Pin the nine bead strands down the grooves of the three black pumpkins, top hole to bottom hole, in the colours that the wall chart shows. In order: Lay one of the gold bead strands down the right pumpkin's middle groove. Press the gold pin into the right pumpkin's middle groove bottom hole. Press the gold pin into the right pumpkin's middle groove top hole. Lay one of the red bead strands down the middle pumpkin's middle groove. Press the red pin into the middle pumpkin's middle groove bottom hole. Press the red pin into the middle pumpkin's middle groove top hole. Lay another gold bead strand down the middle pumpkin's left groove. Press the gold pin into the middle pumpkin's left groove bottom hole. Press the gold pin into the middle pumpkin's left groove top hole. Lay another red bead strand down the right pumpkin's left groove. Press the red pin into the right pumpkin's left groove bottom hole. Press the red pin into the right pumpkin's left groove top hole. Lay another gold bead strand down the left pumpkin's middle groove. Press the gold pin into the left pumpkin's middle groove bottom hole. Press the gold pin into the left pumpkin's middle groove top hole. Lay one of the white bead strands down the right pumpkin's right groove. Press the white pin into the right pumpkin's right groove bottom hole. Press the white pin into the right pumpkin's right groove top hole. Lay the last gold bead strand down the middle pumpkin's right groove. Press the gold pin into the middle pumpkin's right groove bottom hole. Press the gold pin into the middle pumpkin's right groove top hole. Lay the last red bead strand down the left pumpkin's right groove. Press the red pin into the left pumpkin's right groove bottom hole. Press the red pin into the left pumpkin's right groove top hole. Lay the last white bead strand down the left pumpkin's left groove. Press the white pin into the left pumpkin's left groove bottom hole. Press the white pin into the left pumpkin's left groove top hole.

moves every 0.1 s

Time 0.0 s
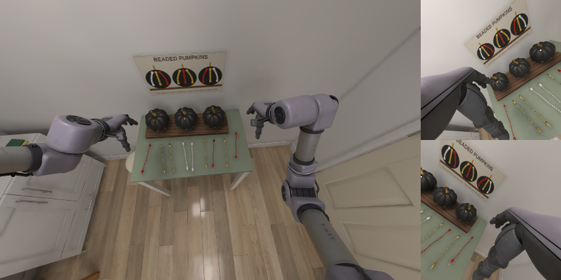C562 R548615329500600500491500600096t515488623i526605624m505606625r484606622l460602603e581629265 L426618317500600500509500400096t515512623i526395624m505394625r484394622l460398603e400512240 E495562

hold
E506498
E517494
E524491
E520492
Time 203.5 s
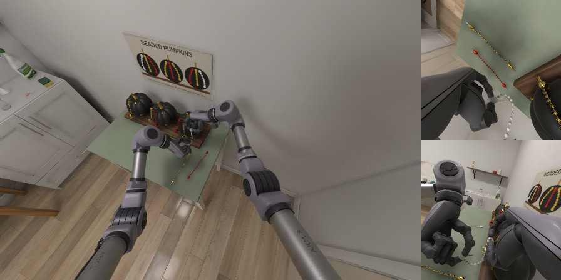C560 R477644350457587478419473552001t515534609i522556609m505545563r488543556l472540550e541614275 L477658337574536556485427567001t515466608i522445609m505455563r488457556l472460551e432639250 E500560

R500502506499507504500 L502508506502496491500
R499502508499509506500 L503509509503495487500t502492497i500507496
R500502510499511507500 L503511510504494485500
R500502510499511507500 L503511510505493485500t502491497i500508496
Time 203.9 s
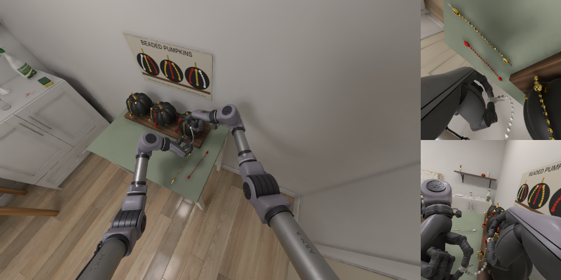C560 R476645354446583483430467563001t515534609i522556609m505545563r488543556l472540550e542617273 L478662341575518564466429561001t515466608i522445609m505455563r488457556l472460551e432641248 E500560

R500502509499511506500 L504510510505493485500t502490496i499509495
R499503509498511506500t501507496i499494497 L504510510505493485500t502488495i499511494
R499503510499511507500 L504510510504492485500t503487494i499512493
R499503510499511507500 L504509509504492485500t503485493i499513492
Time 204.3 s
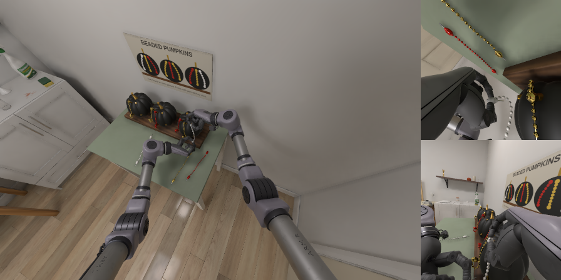C560 R476646358436576491445463575001t515535608i522556609m505545563r488543556l472540550e542620270 L480665346569497572444436552000t514465608i522445609m505455563r488457556l472460551e434642246 E500560

R500504509499511506500t502508496i500493496 L504509508504492485500
R499504508499511506500t502507497i500494497 L504508508504492487500
R499504507499509505500 L503506507503493490500
R500503505500505503500t502509496i499492496 L502504505502495493500
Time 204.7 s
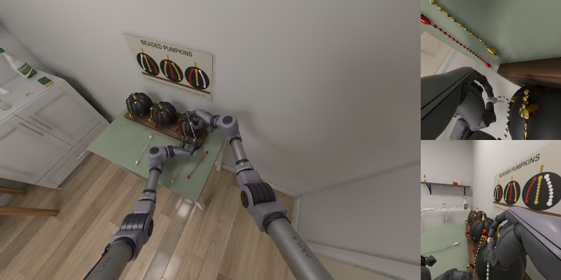C560 R475647362429571499459460582001t515535609i522556610m505545563r488543556l472540550e540623268 L481668349560482578428445543000t513465608i522445609m505455563r488457556l472460551e438643245 E500560

R500502503500503501500t502507497i500493497 L501502503t504488495i499511494
Lt504492497i500507497l500499500
Lt503494497i499506497
L500500500500500500500t503493497
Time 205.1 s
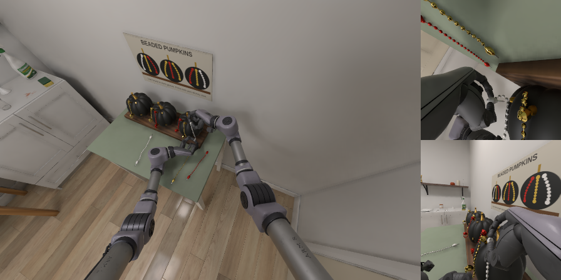C560 R475647363429571500461460583001t515535609i522556610m505545563r488543556l472540550e540624267 L481668350558481579427446541001t513465608i522445609m505455563r488457556l472459551e438643245 E500560

hold
R500501500500499500500 L500501502498500499500
R499503500499499501500 L499502504495500498500
R499503501498499501500 L500501505495500498500
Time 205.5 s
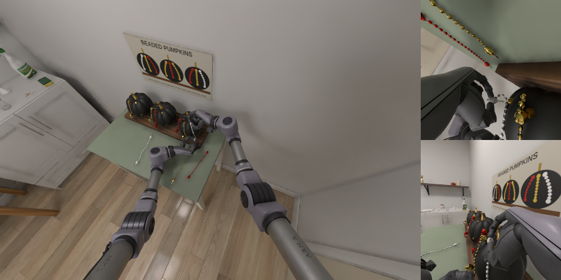C560 R475648362429570499460461583001t515535609i522556610m505545563r488543556l472540550e540623268 L481669351558483580425450544001t513465608i522445609m505455563r488457556l472459551e438642247 E500560

R499503502 L500502505
R500503502 L500501504
R500503502 L500501503
L500501502
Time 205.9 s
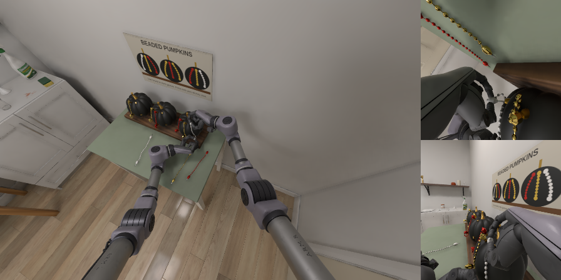C560 R475649363428570498460461583001t515535609i522556610m505545563r488543556l472540550e540621269 L481669353558484580425450544001t513465608i522445609m505455563r488457556l472459551e439641249 E500560

R499501501 L500501502
hold
hold
L499500500
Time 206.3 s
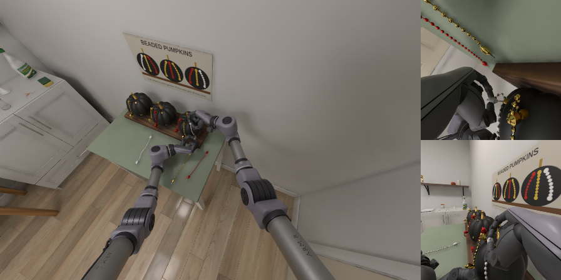C560 R475650363429570498460461583001t515534609i522556610m505545563r488543556l472540550e540621270 L481669353558484580425450544001t513465608i522445609m505455563r488457556l472459551e439641250 E500560

R500501500 L499500501500501501500
R500502501 L498500501
L498500502
R500501502
